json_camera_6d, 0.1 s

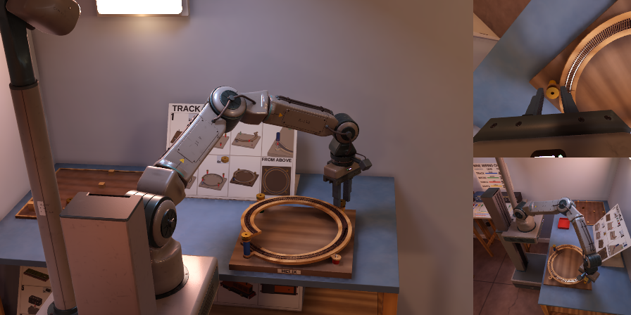R 304 121 1928, 5 90 43, -74 32 -59, 32. Base. Camera 1039, -5 -90 -44
{"arm": {"position": [0.304, 0.121, 1.928], "rotation": [0.666, 0.292, -0.686, -0.744, 0.320, -0.587], "gripper": 0.032}, "base": [0.000, 0.000, 0.000]}

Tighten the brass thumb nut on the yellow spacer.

{"arm": {"position": [0.303, 0.122, 1.928], "rotation": [0.928, 0.116, -0.353, -0.368, 0.417, -0.831], "gripper": 0.032}, "base": [0.000, 0.000, 0.000]}
